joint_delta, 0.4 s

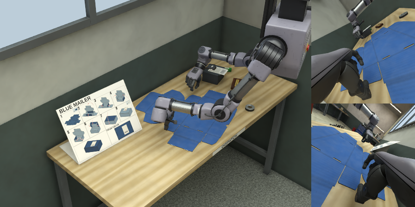R joints 23 9 66 60 -84 -87, 517 -184 49, 5 26 -97, 17 95 26, 29, tips 16 16 108, 24 76 110, 5 44 74, -11 40 66, -27 37 60. L joints 23 9 65 60 -84 -87, 517 184 48, 5 -25 -97, -17 95 -26, 29, tips 15 -16 109, 24 -76 109, 5 -44 75, -11 -40 67, -27 -37 59. Torso joints 595. Base. Camera -204 1823 1451, 36 -73 -58, -90 -43 -1

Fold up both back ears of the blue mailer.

R501499499499500500501t500500501i500501500m500500501r500501500l500499500 L499501501501500500501t500501500i500500500m500500500r500500500l500500500 B492520471
